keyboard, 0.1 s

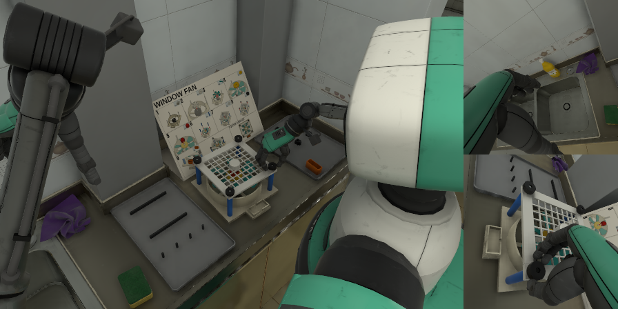R 136 810 812, 0 100 1, -98 0 -18, 30, tips 15 24 124, 23 69 125, 6 69 125, -10 40 63, -22 39 56. L -228 332 339, 0 100 0, 87 0 -49, 96, tips 15 12 123, 21 -106 124, 4 -106 125, -13 -107 122, -28 -104 102. Base. Camera 1719, 0 69 73, 100 -1 0

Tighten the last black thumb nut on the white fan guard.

R> q12 x1
